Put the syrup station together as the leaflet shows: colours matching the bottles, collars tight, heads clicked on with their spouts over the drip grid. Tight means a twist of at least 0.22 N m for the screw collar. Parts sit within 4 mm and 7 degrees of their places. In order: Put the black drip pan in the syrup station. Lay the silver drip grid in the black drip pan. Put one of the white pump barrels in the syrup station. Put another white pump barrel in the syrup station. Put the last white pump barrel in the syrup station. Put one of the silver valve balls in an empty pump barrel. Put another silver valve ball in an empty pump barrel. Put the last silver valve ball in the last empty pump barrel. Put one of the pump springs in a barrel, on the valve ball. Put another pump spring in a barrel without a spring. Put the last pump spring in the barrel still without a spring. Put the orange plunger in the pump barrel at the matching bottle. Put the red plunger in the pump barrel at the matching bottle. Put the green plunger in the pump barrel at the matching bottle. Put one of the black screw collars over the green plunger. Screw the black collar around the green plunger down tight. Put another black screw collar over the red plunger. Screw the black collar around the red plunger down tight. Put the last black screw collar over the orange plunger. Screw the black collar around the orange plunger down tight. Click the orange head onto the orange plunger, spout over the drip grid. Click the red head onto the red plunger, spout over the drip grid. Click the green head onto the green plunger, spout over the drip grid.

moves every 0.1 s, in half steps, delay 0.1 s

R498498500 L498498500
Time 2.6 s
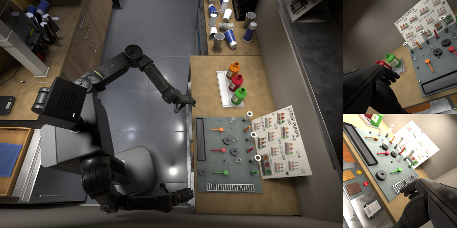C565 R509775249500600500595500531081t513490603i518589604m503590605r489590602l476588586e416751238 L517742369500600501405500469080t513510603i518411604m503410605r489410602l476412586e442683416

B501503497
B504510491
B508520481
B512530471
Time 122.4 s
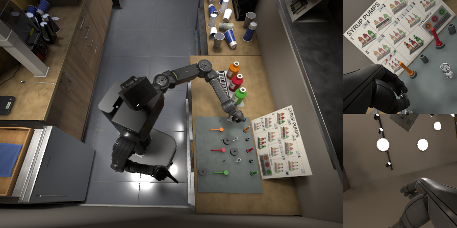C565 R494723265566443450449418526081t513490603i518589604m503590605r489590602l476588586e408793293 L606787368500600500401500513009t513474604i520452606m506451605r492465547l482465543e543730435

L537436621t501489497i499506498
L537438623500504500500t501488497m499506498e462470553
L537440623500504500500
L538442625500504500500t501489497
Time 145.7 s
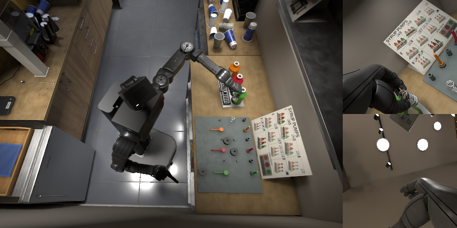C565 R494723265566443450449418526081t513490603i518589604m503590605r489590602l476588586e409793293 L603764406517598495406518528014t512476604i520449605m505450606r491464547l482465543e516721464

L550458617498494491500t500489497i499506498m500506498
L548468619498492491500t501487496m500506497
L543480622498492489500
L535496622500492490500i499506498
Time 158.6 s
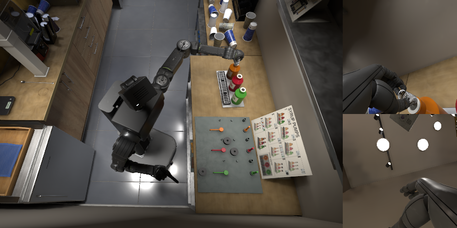C565 R494723265566443450449418526081t513490603i518589604m503590605r489590602l476588586e409793293 L617758475522596516420527446014t512475605i520448605m504448605r492464547l482465543e513720466

hold
L498500502
hold
hold
L496506499
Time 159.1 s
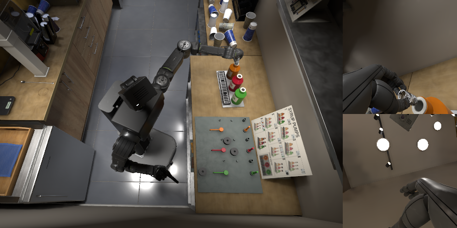C565 R494723265566443450449418526081t513490603i518589604m503590605r489590602l476588586e409793293 L618759479523596518423529444014t512475605i520448605m504448605r492464547l482465543e513720465

L494514499498500500500
L494518499
L496516499
L498512500498500502500
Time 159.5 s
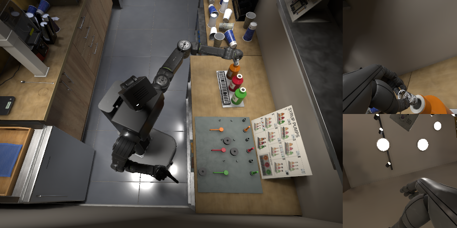C565 R494723265566443450449418526081t513490603i518589604m503590605r489590602l476588586e409793293 L617762479523596517423529444014t512475605i520448605m504448605r492464547l482465543e513721465

L500508500494500507500
L505506505488500516500
L509506508482500525500
L512510511480500528500
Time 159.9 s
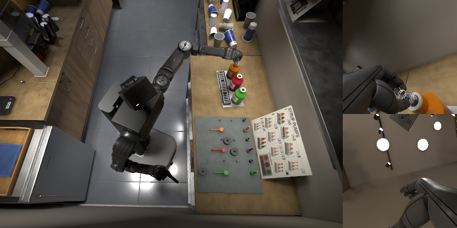C565 R494723265566443450449418526081t513490603i518589604m503590605r489590602l476588586e409793293 L618764479519597514422524443014t512475605i520448605m504448605r492464547l482465543e515721465

L512516509480500528500
L509520506485500521500
L503522503489500514500
L498520502494500507500
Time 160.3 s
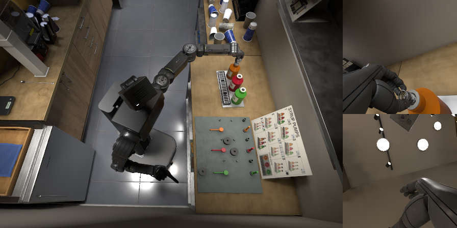C565 R494723265566443450449418526081t513490603i518589604m503590605r489590602l476588586e409793293 L620767480503600502419504441014t512475605i520448605m504448605r492464547l482465543e523723459

L496516501
L496510499
L498504500
hold
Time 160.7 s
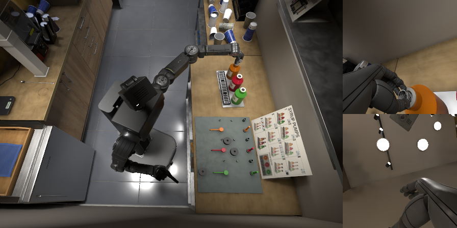C565 R494723265566443450449418526081t513490603i518589604m503590605r489590602l476588586e409793293 L620770480500600499419499441014t512475605i520448605m504448605r492464547l482465543e525724457

hold
hold
L496496499t500494498i499503499m500503499
L496494499t500499500i500501500m500501500
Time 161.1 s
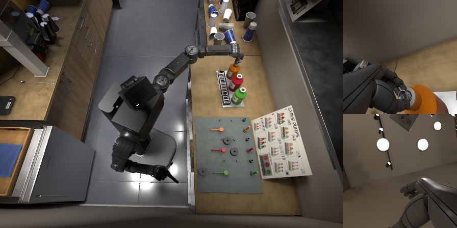C565 R494723265566443450449418526081t513490603i518589604m503590605r489590602l476588586e409793293 L620770480500600499419500441014t512475605i520448605m504448605r492464547l482465543e525724457

Lt500501500i500499500m500499500
L498494500t500501500i500498500m500498500
Lt500502500i500497500m500497500
Lt500502500i500497500m500497500
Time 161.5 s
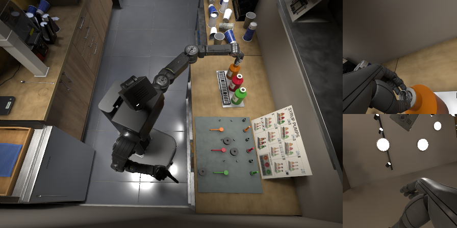C565 R494723265566443450449418526081t513490603i518589604m503590605r489590602l476588586e409793293 L620770481500600499419500441018t512477605i520446605m505446605r492464547l482465543e525724458

Lt500507500i500492500m500492500r500500502l500501503
L497494497m500494500r500501503
L497480493r500501506l501502505
L498460483500502500500m501498500r500501505l500500503
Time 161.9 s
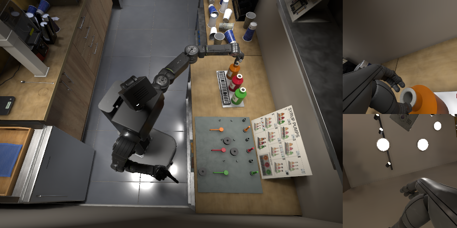C565 R494723265566443450449418526081t513490603i518589604m503590605r489590602l476588586e409793293 L620770480500600499419500441031t512483605i520439605m505439605r492465549l481466545e525724457

L500444455500506500500l500500502
L502436423500510500500r500500502l500500501
L505444393500514500500r500500502l500500501
L506462377500516500500
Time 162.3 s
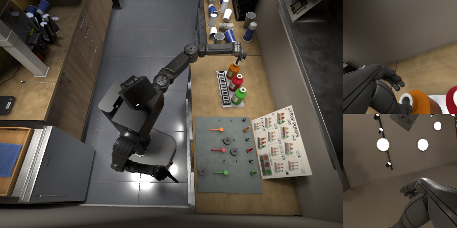C565 R494723265566443450449418526081t513490603i518589604m503590605r489590602l476588586e409793293 L620761472500600499417500444034t512484605i520438605m505437605r492466554l482466548e525722458

L506486368500516500500l500500501
L506506366500516500500l501501502
L506518366500516500500
L506522366498516500500e530508474
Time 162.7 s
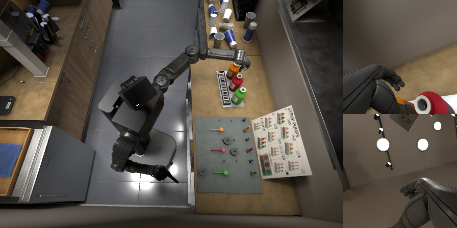C565 R494723265566443450449418526081t513490603i518589604m503590605r489590602l476588586e409793293 L622759450500600500412500452034t512484605i520438605m506437605r492466555l482467550e527723456

L506524366498516502500e533504468
L506524366498516502500
L506522366500516500500
L504522366500514500500
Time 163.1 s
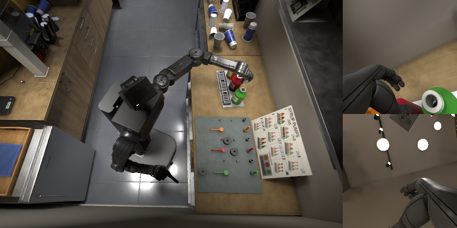C565 R494723265566443450449418526081t513490603i518589604m503590605r489590602l476588586e409793293 L624763427500600500408500461034t512484605i520438605m506437605r492466555l482467550e532724451

L504524366500514500500
L504524366498514500500
L506524366498516500500
L506524368498516500500
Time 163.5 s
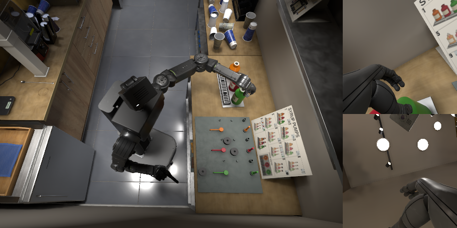C565 R494723265566443450449418526081t513490603i518589604m503590605r489590602l476588586e409793293 L626767404500600500405500469034t512484605i520438605m506437605r492466555l482467550e539726442

L506528368500516500500
L506534370500516500500e538516418
L505544372500516500500e535518413
L506550377498516498500e529520414
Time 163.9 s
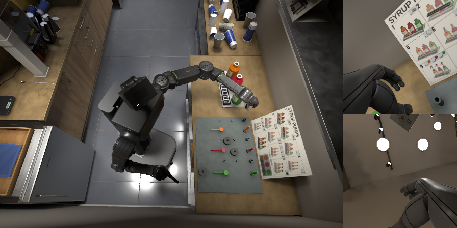C565 R494723265566443450449418526081t513490603i518589604m503590605r489590602l476588586e409793293 L627773381499600500402499478034t512484605i520438605m506437605r492466555l482467550e547730429

L505558382498514498500e523526413
L505560393498514498500
L502552415500512500500
L501540439
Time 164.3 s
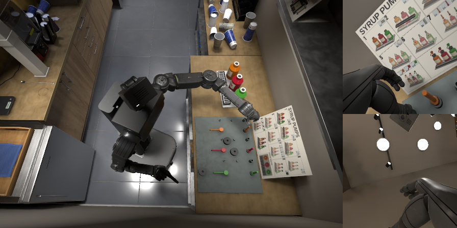C565 R494723264566443450449418526081t513490603i518589604m503590605r489590602l476588586e408793293 L629783361500600500401500486034t512484605i520438605m506437605r492466555l482467550e551733415

L499522467500504498500
hold
hold
hold
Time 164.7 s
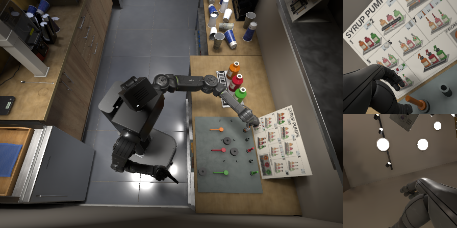C565 R494723264566443450449418526081t513490603i518589604m503590605r489590602l476588586e408793293 L629787355500600500401500489034t512484605i520438605m506437605r492466555l482467550e552736407

hold
L500526502t500496500i500503500m500503500
L500552502t500494500i500505500m500505500
L500570502t500494500i500505500
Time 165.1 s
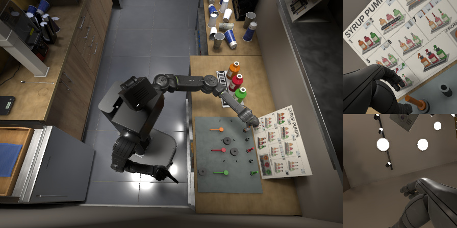C565 R494723264566443450449418526081t513490603i518589604m503590605r489590602l476588586e408793293 L629789356500600500401500489031t512482605i520439605m506439605r492466555l482467550e552737407

L498568502t500494500i500505500m500505500
L498550502498502500500t500495500i500505500m500505500
L496530501t500495500i500505500m500505500
L496512499t500495500i500505500m500505500
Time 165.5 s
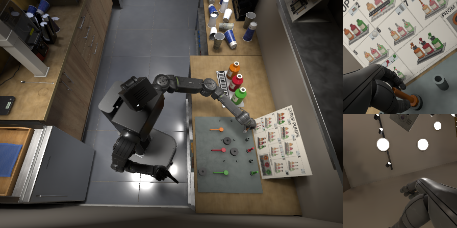C565 R494723264566443450449418526081t513490603i518589604m503590605r489590602l476588586e408793293 L630800356500600499401500490017t512475605i520446605m505445605r492466555l482467550e551742405

L496504499500500500500t500494500i500505500m500505500
L498500500t500494500i500505500m500505500
Lt500494500i500506500m500505500
Lt500499500i500506500m500501500
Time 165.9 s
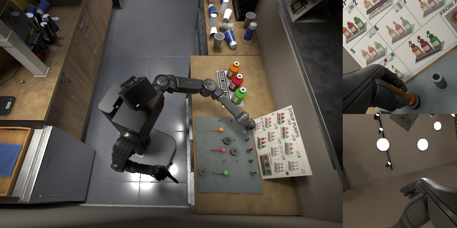C565 R494723264566443450449418526081t513490603i518589604m503590605r489590602l476588586e408793293 L629801356500600499401500490007t512470605i520451606m506450606r492466555l482467550e551743405

Lt501493498i499502499m500502499l500500499
Lt501487495i499503498m499504497r500500498l500500498
L498498502t502483494i498504497m499506497
L498490502t501488496r500500498l501500498
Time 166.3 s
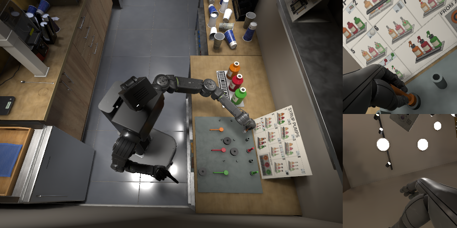C565 R494723264566443450449418526081t513490603i518589604m503590605r489590602l476588586e409793293 L629801356500600499401500490004t512468605i520452606m505451605r492466554l482467549e551743405

L498482502r500500498l501500498
L498466500i499506498r500500498
L498458500t501489496r500500498l500500498
L498454500r500500498l500500498e505478505
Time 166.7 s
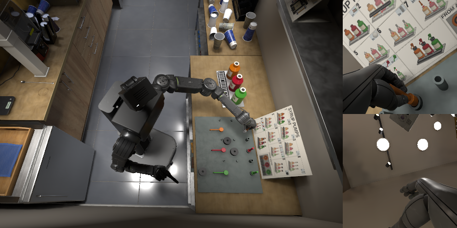C565 R494723264566443450449418526081t513490603i518589604m503590605r489590602l476588586e408793293 L629798356500600499401500490004t512468605i520452605m505451605r492466552l483467547e551742405

L498460502i498507498r500500498e505476505
L498472502m500507497r500500498l500500498
Lt501488496r500500498l500499498
Lr500499498
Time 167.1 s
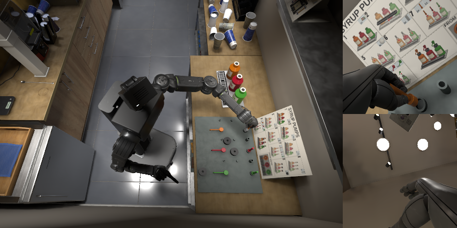C565 R494723264566443450449418526081t513490603i518589604m503590605r489590602l476588586e408793293 L629792356500600499401500490003t512468605i520452606m505451605r492466549l482467545e552738407

Lt501487495i499507497
Ll500499499
L498496502t501486495m500507497r499499499
L497484514500498500500
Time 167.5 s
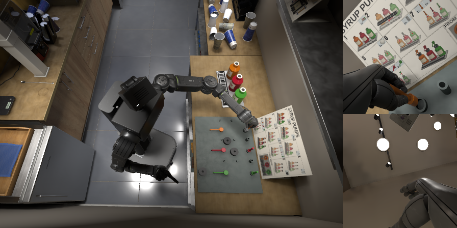C565 R494723264566443450449418526081t513490603i518589604m503590605r489590602l476588586e408793293 L629792356500600499401500490003t512468604i520453605m505451605r492465548l482466543e552738407

L496468530500494500500l500499500
L498446557500490500500m500508496r500499499
L499430580500488500500t502486494
L505422601498486500500
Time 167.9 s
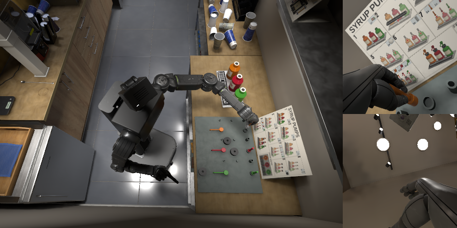C565 R494723264566443450449418526081t513490603i518589604m503590605r489590602l476588586e408793293 L629786362500600499401500486003t512468605i520453605m505451605r491464547l482465543e551736411

L509424610498486500500
L515434618498486500500
L521442621500486498500
L524452624500486498500e486474548
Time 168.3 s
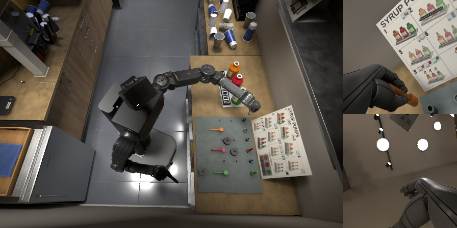C565 R494723265566443450449418526081t513490603i518589604m503590605r489590602l476588586e408793293 L631774381501600498402500478003t512468604i520453605m505451605r492464547l482465543e549731423

L526460626500484500500
L523464630500484500500
L517466629500484500500
L507464630500486498500
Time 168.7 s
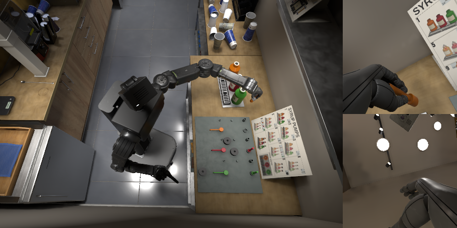C565 R494723265566443450449418526081t513490603i518589604m503590605r489590602l476588586e408793293 L636767403501600498405500469003t512468604i520453605m505451605r492464547l482465543e546727432

L496464630500484498500
L484462630500484498500
L474462627500484498500
L465462625500486498500
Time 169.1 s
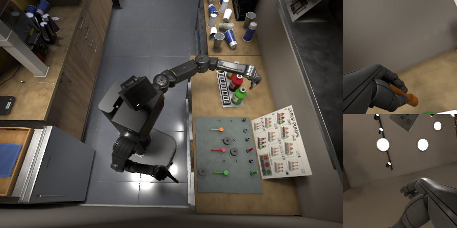C565 R494723265566443450449418526081t513490603i518589604m503590605r489590602l476588586e408793293 L635762425502600498408501461003t512468604i520453605m505451605r492464547l482465543e541725440

L455464621500486500500
L450466620498486500500
L447470622498484500500
L451480624500484498500
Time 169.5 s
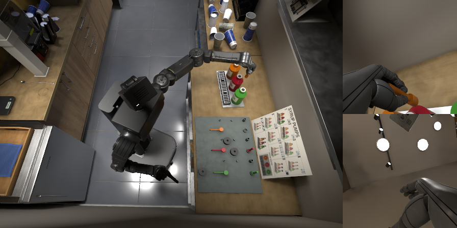C565 R494723265566443450449418526081t513490603i518589604m503590605r489590602l476588586e408793293 L628756447503600497412501453003t512468604i520453605m505451605r492464547l482465543e533723450

L456490626500484498500
L463502625500486500500
L470512618500486500500
L479516598500488500500
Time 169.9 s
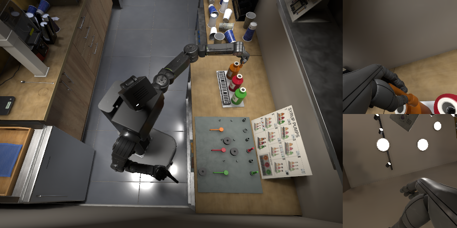C565 R494723265566443450449418526081t513490603i518589604m503590605r489590602l476588586e409793293 L621755468503600497416501445003t512468604i520453605m505451605r492464547l482465543e525722458

L487516571
L492508539500494500500
hold
hold
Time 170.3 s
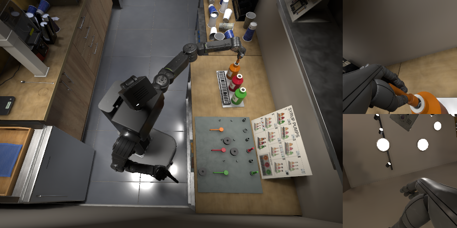C565 R494723265566443450449418526081t513490603i518589604m503590605r489590602l476588586e409793293 L619758480503600496419501441003t512468604i520453605m505451605r492464547l482465543e524722459

L498498500502500498500t501486495i498508497
hold
hold
L497504497504500499500
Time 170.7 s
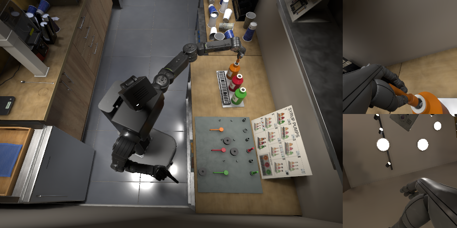C565 R494723265566443450449418526081t513490603i518589604m503590605r489590602l476588586e409793293 L619758480504600497419501441003t512468604i520453605m505451605r492464547l482465543e524722459

L495510495509500498500
L495518495509500498500
L495524497
L497530497
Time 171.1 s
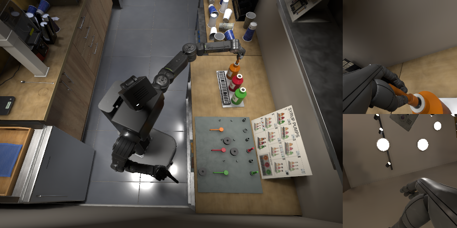C565 R494723265566443450449418526081t513490603i518589604m503590605r489590602l476588586e409793293 L619760480505600501419505441003t512468604i520453605m505451605r492464547l482465543e522722460

L496536499
L496540499
L496540499
L496528499
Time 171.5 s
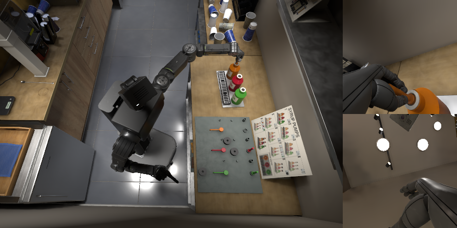C565 R494723265566443450449418526081t513490603i518589604m503590605r489590602l476588586e409793293 L619767480505600501419505441003t512468604i520453605m505451605r492464547l482465543e522723460

hold
hold
hold
hold
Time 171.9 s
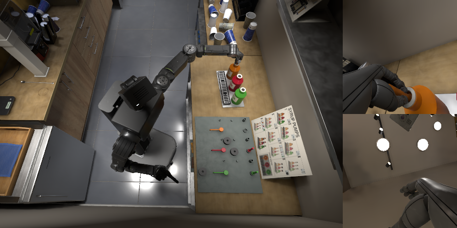C565 R494723265566443450449418526081t513490603i518589604m503590605r489590602l476588586e409793293 L619770480505600501419505441003t512468604i520453605m505451605r492464547l482465543e522724460

hold
hold
L497496497
hold
hold
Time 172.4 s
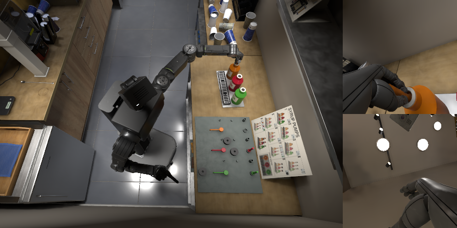C565 R494723265566443450449418526081t513490603i518589604m503590605r489590602l476588586e409793293 L619770480505600501419505441003t512468604i520453605m505451605r492464547l482465543e522724460

hold
L498496500t501493498i499504499m500504498
L498494500t500499500i500501500m500501500
Lt500501500i500499500m500499500
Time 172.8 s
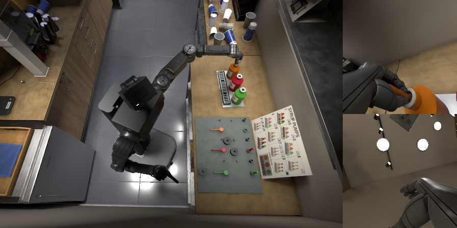C565 R494723265566443450449418526081t513490603i518589604m503590605r489590602l476588586e409793293 L619770480505600501419505441004t512469604i520453605m505451605r492464547l482465543e522724460

Lt500501500i500498500m500498500
L496496499t500502500i500497500m500498500
Lt500502500i500497500m500497500
Lt500509500i500492500m500492500r500501503l500502502
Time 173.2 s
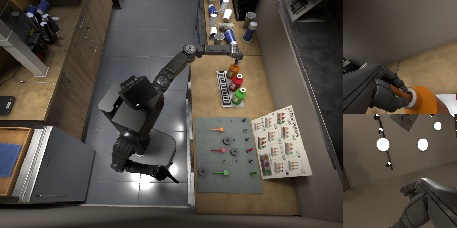C565 R494723265566443450449418526081t513490603i518589604m503590605r489590602l476588586e409793293 L619769480505600501419505441009t512471605i520450605m505449605r492464547l482465543e522724460

L496494499t501512500i500488500m500488500l500501502
L496478499m500491500r500502506l500502505
L497458497r500500503l500500503
L497430487500502500500r500500503l500500502
